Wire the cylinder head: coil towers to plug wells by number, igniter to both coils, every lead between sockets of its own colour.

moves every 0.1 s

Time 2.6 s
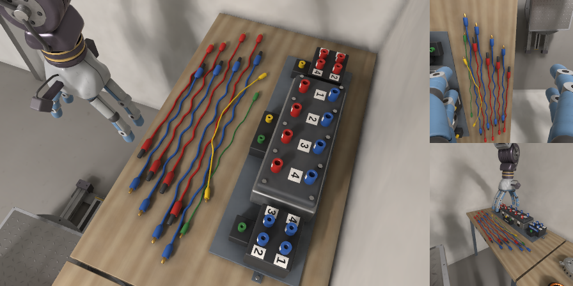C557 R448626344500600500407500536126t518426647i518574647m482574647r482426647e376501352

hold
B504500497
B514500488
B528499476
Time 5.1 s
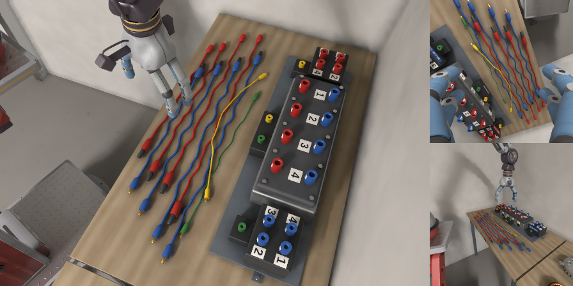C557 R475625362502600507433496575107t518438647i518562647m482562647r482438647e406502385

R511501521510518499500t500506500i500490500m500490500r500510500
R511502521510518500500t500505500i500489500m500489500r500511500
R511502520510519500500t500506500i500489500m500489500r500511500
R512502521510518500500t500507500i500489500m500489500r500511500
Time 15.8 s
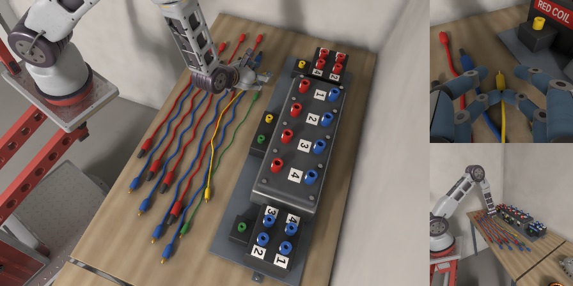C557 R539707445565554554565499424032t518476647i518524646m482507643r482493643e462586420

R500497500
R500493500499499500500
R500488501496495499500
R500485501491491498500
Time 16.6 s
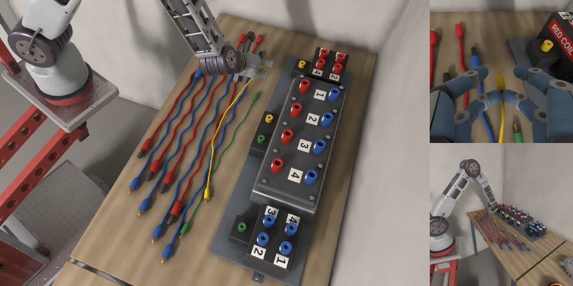C557 R539697446553564555580482443032t518476647i518524646m482507643r482493643e455578422

R502486504486486497500
R505487506485486497500
R507488506485485498500
R508489507486485498500
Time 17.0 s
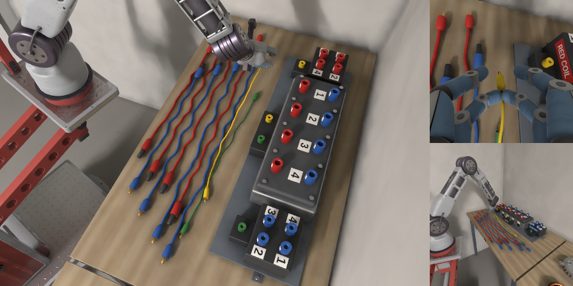C557 R541692448545574551589470466032t518476647i518524646m482507643r482493643e451575426

R509490507486486498500
R510491508486486497500
R510491508485486497500
R510492507485486497500
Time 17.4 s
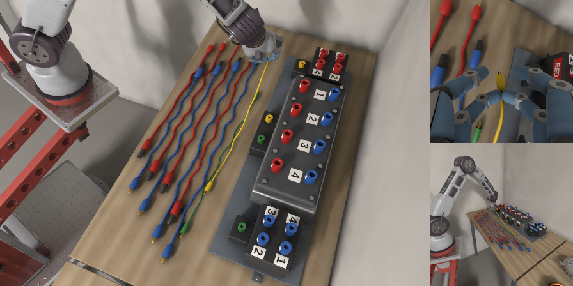C557 R545689451538582543592462491032t518476647i518524646m482507643r482493643e451574430

R510492508486485497500
R510493507486485498500
R510494507486486498500
R510494507485486497500
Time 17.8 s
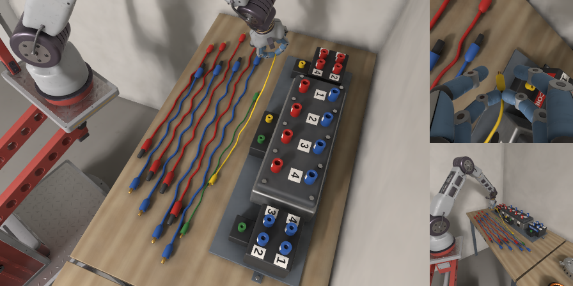C557 R549686453532588534590461517032t518476647i518524646m482507643r482493643e452574434

R511494507485486497500
R511494507486486497500
R511495505486486497500
R511495505486486497500
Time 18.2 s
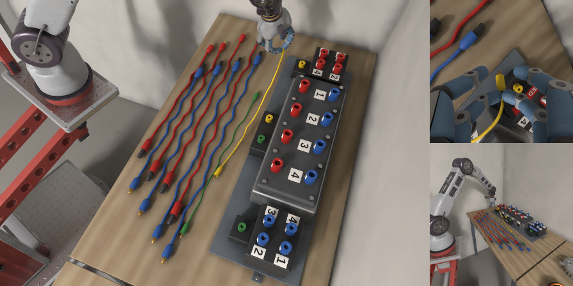C557 R553684455530593522583464543032t518476647i518524646m482507643r482493643e453576439

R512495504485486497500
R513496504485486497500
R513497503485485498500
R513498502486485498500
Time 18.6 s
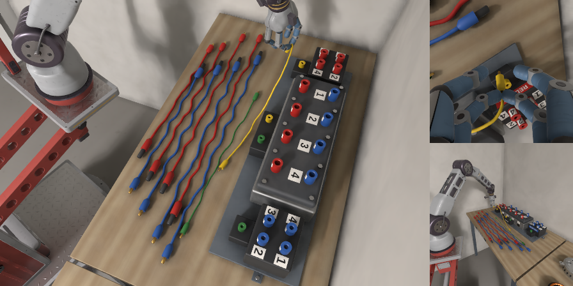C557 R559683456529595508571473565032t518476647i518524646m482507643r482493643e456578443

R514498500486486497500
R514500499486486497500
R514501499485486497500
R514501497485486497500
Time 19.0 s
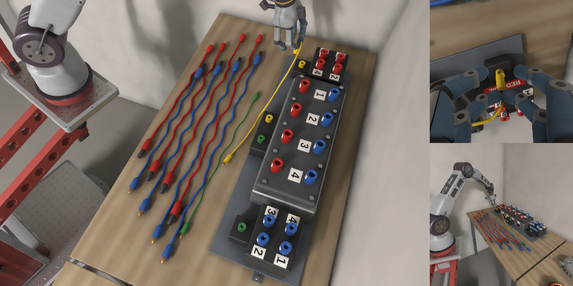C557 R564683455532595495555486582032t518476647i518524646m482507643r482493643e459581446

R513502497486486497500
R513503496487487497500
R510503496490490498500
R506503497494494499500
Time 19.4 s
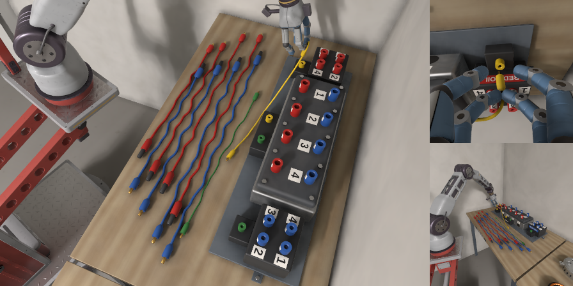C557 R569684453535592486540499591032t518476647i518524646m482507643r482493643e462584449

R503501498497497499500
hold
hold
hold
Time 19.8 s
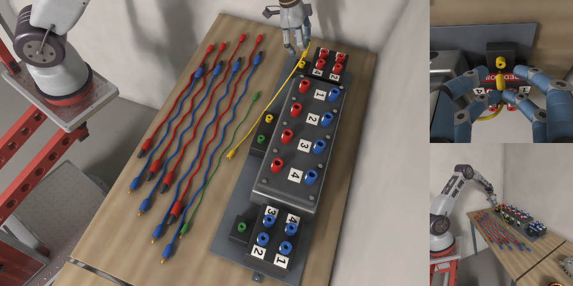C557 R569684453536592485539500592032t518476647i518524646m482507643r482493643e462585449

R499503500503500497500
R499506499505500494500
R499509499505500494500
R499511500503500496500
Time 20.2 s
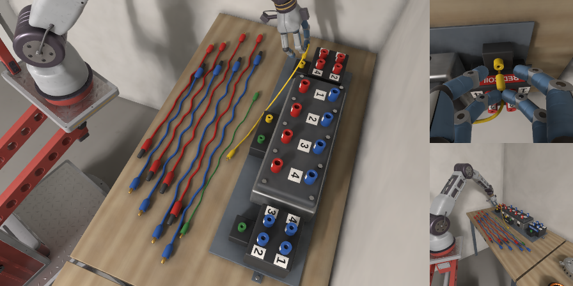C557 R569686453543590490539492592032t518476647i518524646m482507643r482493643e461583448

R500511500
R500510499
R500510499
R500510500
